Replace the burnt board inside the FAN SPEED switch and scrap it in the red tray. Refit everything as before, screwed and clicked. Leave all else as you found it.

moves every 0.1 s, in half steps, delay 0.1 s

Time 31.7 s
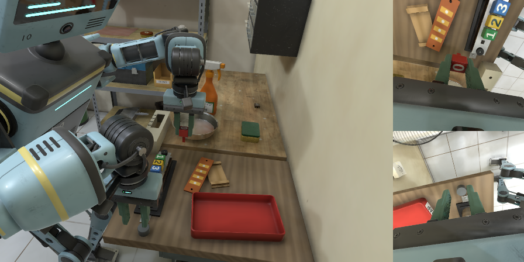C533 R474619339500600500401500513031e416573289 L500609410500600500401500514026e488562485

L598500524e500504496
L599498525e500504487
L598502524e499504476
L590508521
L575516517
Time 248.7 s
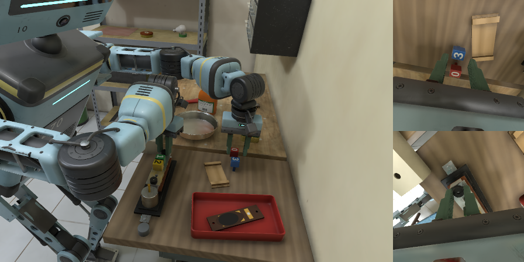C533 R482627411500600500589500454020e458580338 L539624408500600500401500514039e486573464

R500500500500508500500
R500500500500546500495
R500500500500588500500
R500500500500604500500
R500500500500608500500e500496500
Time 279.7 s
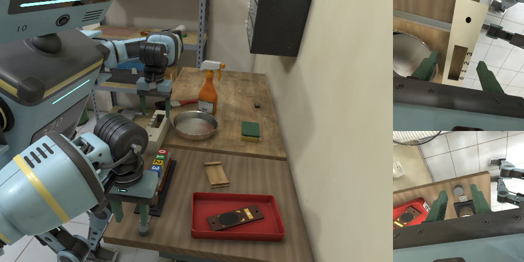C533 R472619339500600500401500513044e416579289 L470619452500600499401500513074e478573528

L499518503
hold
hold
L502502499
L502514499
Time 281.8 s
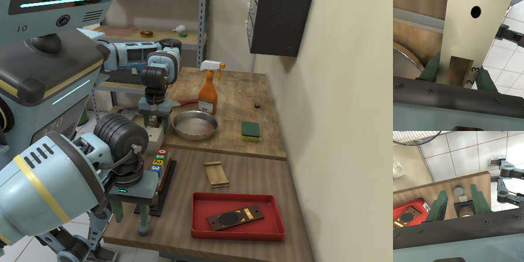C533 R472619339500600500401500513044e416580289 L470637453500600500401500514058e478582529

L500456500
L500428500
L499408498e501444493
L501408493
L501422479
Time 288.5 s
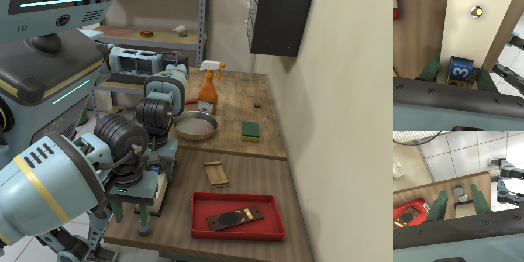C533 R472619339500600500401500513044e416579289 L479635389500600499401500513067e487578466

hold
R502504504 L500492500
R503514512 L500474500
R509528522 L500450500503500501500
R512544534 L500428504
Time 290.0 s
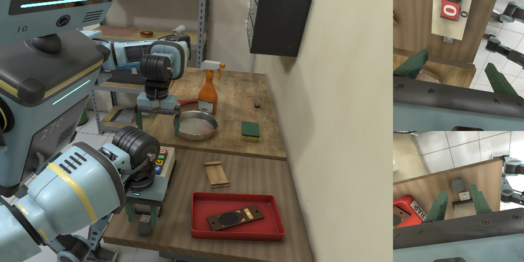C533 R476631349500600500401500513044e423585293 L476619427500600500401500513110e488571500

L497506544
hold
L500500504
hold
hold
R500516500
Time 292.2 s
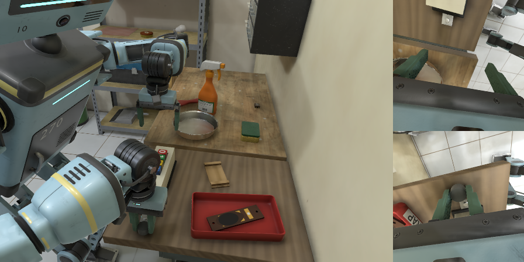C533 R476637349500600500401500514028e422588293 L475620435500600500401500513110e486572510

R501410502 L500502500
R502406508
R501418520
R502446546e533470522
R504474572
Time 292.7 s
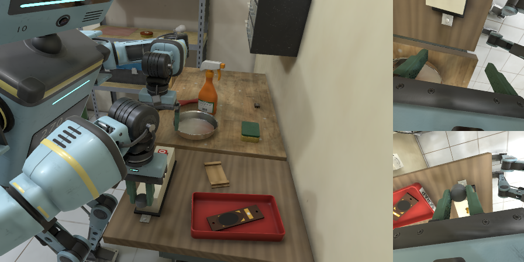C533 R476615352500600500401500514028e425579295 L475620435500600501401500513110e486572510

R505498580
R504514572 L500500500
R502528546
R502532521
R499522507
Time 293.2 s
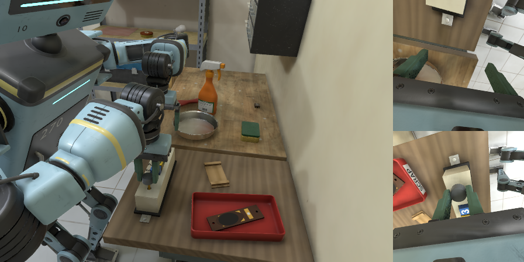C533 R476618369500600500401500514028e437579305 L475620435500600501401500513110e486572510

R498508501
hold
hold
R501506502
R501512502
R501516502
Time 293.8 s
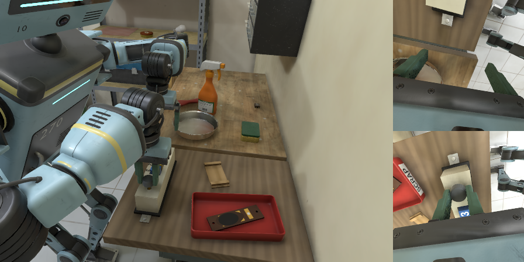C533 R476620370500600500401500514028e437580305 L475620435500600500401500513110e486572510

R500514500
R500508500
hold
R500500500
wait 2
R500504500
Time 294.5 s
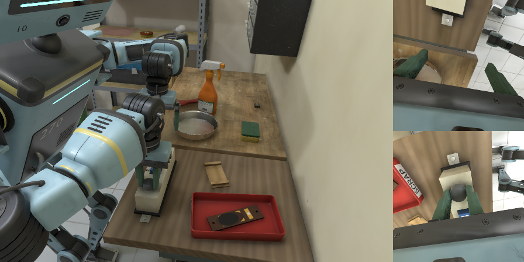C533 R476622370500600500401500514028e437581305 L475620435500600500401500513110e486572510

R500508500
R500510500
R500512500
R500516500
R500522500
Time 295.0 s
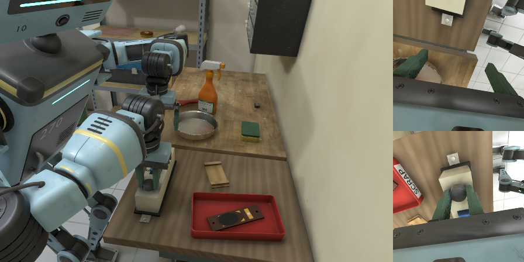C533 R476623370500600500401500514028e437582305 L475620435500600500401500513110e486572510

R500524500
R500528500
R500532500
R500536500
R500538500
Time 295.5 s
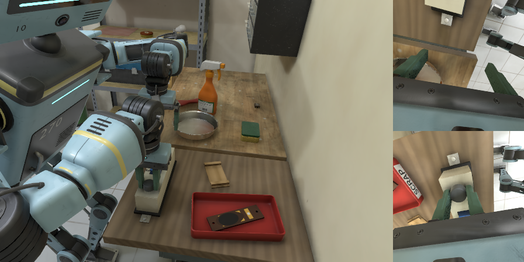C533 R476624370501600500401501514029e437583305 L475620435500600500401500513110e486572510

R500538500
R499532498e496506497
R499528498
hold
hold
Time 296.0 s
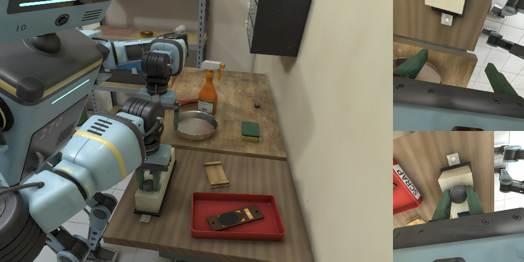C533 R476625370501600500401501514028e437582304 L475620435500600500401500513110e486572510

hold
R500512500
R500500500
R500496500
hold
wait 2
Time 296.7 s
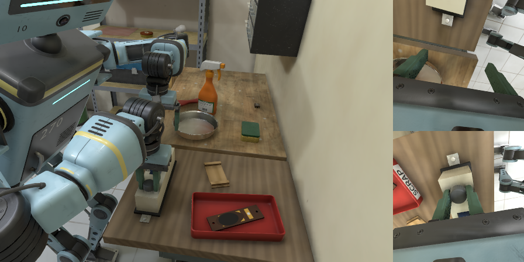C533 R476625370500600500401500514028e437582304 L475620435500600500401500513110e486572510

R500500500500500500500
hold
hold
hold
R500500500500500500516
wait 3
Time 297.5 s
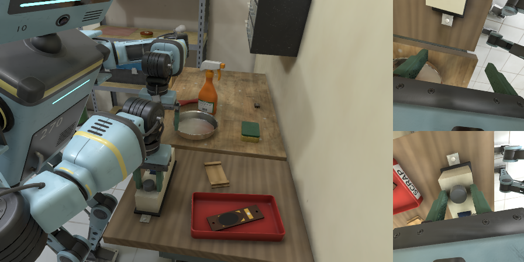C533 R476625370501600500401501514044e437582304 L475620435500600500401500513110e486572510

R500500500
R500484500
R499466498
R497450488
R490442476501500502526e484462485
R483450451e465466470
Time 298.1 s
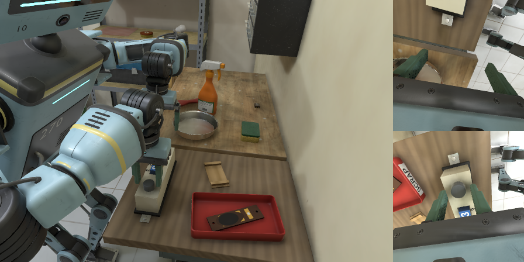C533 R476616368500600500401500514044e435576303 L475620435500600500401500513110e486572510

R475466425e445482456
R471478412e431492449
R471482412
R477488429
R484492452
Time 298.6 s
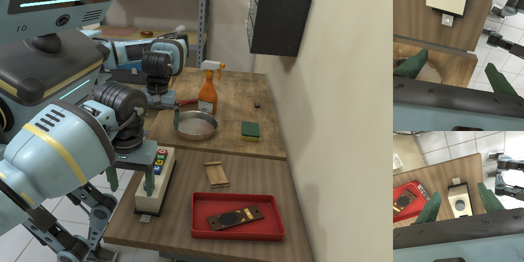C533 R469608347500600501401500514070e418574291 L475620435500600500401500513110e486572510

R492494475
hold
hold
hold
hold
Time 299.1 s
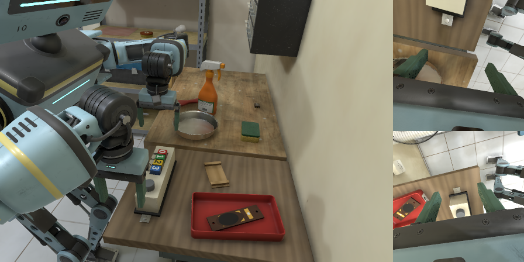C533 R468607342500600500401500514070e416574289 L475620435500600500401500513110e486572510

hold
hold
hold
hold
hold
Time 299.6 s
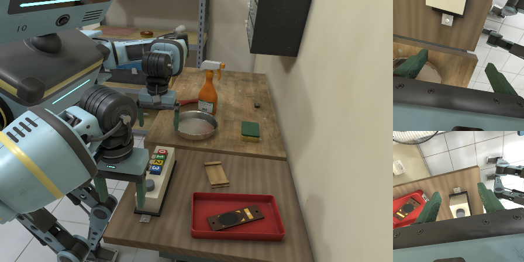C533 R468607342500600500401500514070e416574289 L475620435500600500401500513110e486572510

done
